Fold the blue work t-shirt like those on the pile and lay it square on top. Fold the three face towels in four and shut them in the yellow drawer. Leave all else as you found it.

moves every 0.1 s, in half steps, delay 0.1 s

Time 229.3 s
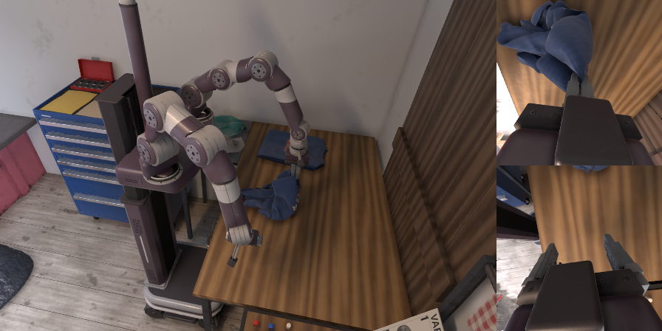C540 R505733426510585552598500481090e476622415 L558723501504600500598496481007e517611517

L544544493497500492500
L546542491500500493500
L546542491500500493500
L546542491499500491500
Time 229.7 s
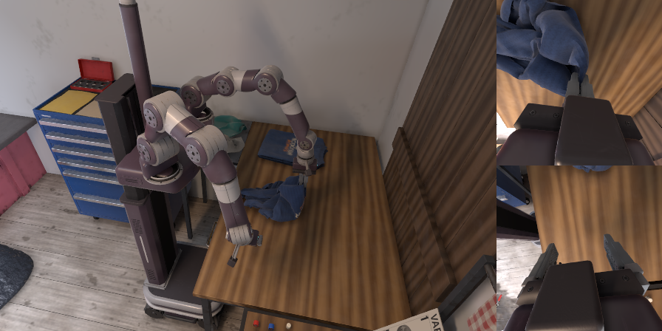C540 R505733426510585552598500481090e476622415 L569734499508600499598492481007e522623516

L546542491497500492500
L546542491497500492500
L546542491497500490500
L544544493497500490500
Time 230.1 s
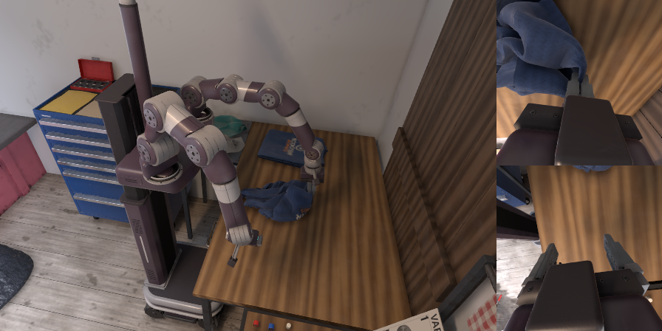C540 R505733426510585552598500481090e476622415 L579744497512599498597487481007e526637516

L542544494497500490500
L535540494498500487500
L526530496498500487500
L518518497
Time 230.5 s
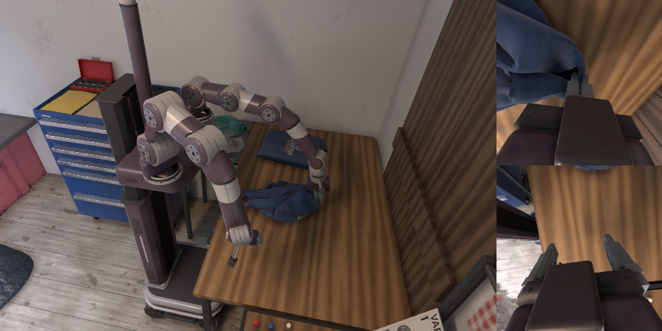C540 R505733426510585552598500481090e476622415 L588754496519598497596480482007e527652516

L510510500499500496500
L506504501
L501500502498500497500
L498498501
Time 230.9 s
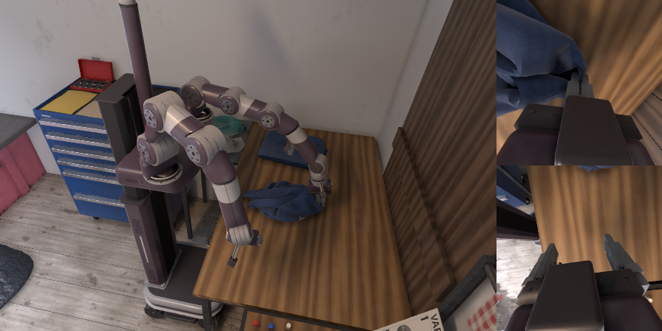C540 R505733426510585552598500481090e476622415 L591757495523597496596477482007e527658516

hold
hold
hold
L503498500
R500498503498500501500 L504498499500500500519
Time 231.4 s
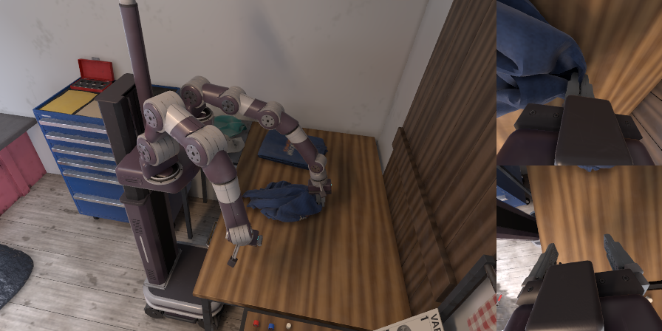C540 R505733426510585552598500481090e476622415 L591757495524597495595476482007e527657516

R500498503496500501500 L510496497
R498498504496500501500 L515492497500500500533
R499498508496500501500 L515486497502502499500
R498496511493500500500 L512474499502504499505
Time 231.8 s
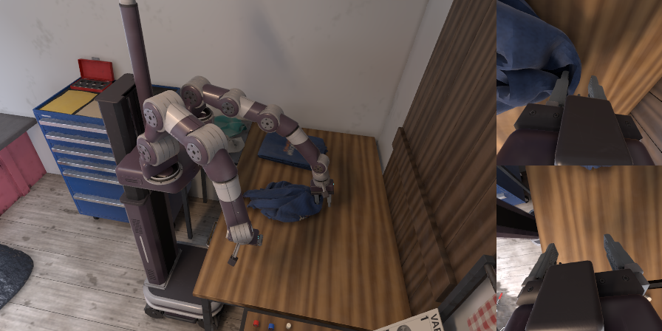C540 R505733426510586550598500481090e476621416 L594757494523597496595476482052e526661516

R495494516491500501500 L507444500502506499500
R494492522490500503500 L504416499502508499504
R492492526490500503500 L500410500503512500500
R491492529490500503500 L496414505504516502500
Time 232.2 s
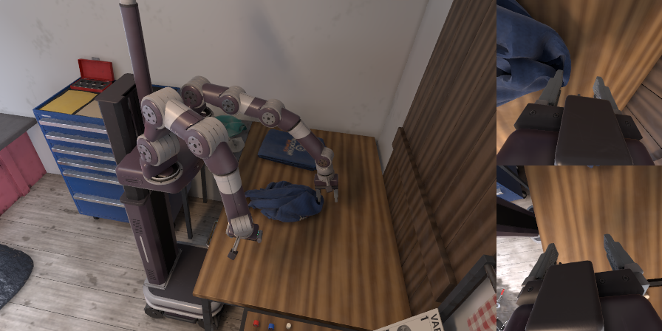C540 R505732430509589545598500481090e476618421 L596745493524597496594476477060e527652516

R496494528488500501500 L486428515504522505500
R497496527487500502500 L474442526506530508500
R497494527488500504500 L462450540509534509500
R497494527490500503500 L453454551509534509500
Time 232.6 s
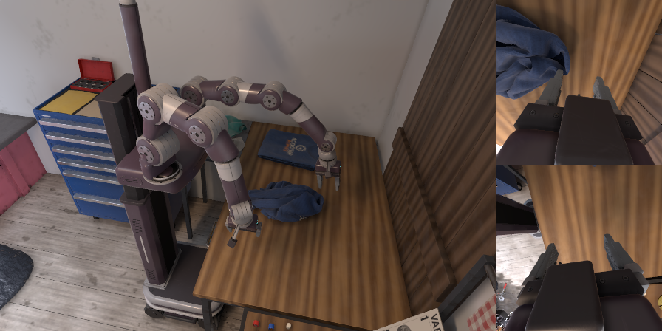C540 R504731435507593536598500481090e476614428 L594730496521598495589479460060e527635518

R498494528488498501500 L445458560507534510500
R498496528487498502500 L443462564507534510500
R499496526487500502500 L444470566509534509500
R499496526490500503497 L446480562509534509500
